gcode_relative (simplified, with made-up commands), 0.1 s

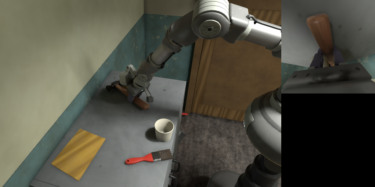R 665 46 929, 40 -16 -90, 37 93 0, 34. Camera 266 721 1605, 36 -68 -64, -89 -45 -3

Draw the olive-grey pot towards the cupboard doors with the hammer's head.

G91 G1 X-14.1 Y0.5 Z-0.2 A0.1 B-0.1 C-0.7 S24.2
